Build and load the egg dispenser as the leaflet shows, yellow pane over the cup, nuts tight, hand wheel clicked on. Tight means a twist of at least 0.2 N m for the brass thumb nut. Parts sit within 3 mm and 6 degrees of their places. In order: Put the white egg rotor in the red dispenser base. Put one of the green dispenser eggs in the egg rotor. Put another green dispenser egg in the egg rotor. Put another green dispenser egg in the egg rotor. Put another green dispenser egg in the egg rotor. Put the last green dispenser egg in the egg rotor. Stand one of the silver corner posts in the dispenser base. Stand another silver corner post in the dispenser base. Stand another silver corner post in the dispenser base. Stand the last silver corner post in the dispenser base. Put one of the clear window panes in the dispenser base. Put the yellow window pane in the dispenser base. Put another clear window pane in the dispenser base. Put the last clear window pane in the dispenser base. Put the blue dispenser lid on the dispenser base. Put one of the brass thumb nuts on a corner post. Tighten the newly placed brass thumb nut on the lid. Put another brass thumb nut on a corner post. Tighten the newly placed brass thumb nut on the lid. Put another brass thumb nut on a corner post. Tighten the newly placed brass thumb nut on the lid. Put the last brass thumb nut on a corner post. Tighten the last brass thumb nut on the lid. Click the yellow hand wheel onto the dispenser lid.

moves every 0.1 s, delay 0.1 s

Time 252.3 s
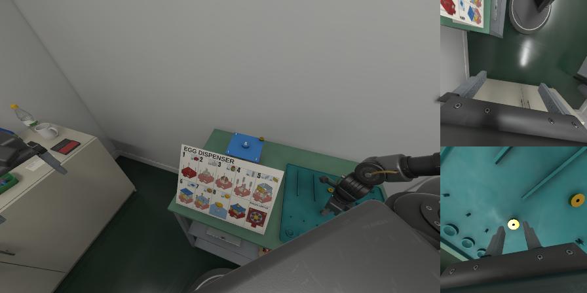C547 R620680318500600500573500568038e647557296 L401580291500600500461500408110e369495240

R499515500e494508508
R500507499
hold
hold
R500500500500500501480
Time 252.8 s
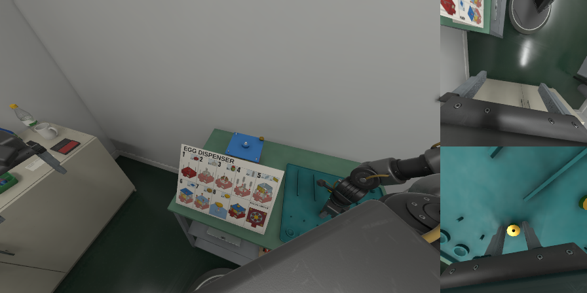C547 R620685318500600500573500568038e644560300 L401580291500600500461500408110e369495240

hold
R500500500500500500500
hold
hold
hold
R500500500500500500492
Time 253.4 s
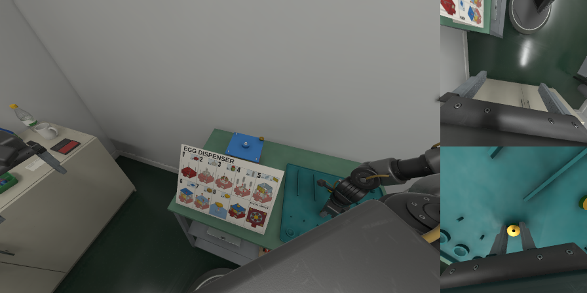C547 R620685318500600500573500568025e644560300 L401580291500600500461500408110e369495240

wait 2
R496495503500498500500
R492489508500495500500
R484478516500490500500
R477469522500485500500
R471462528500482500500
R469459530500481500500
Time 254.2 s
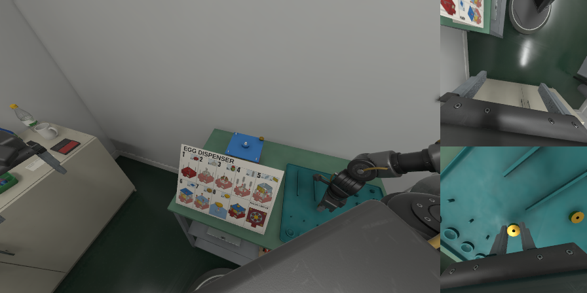C547 R614677324500600500564500577025e644558300 L401580291500600500461500408110e369495240

R467458531500480500500
R466457530500479500500
R466457529499479499500
R465457529499479499500
R464460528500479500500
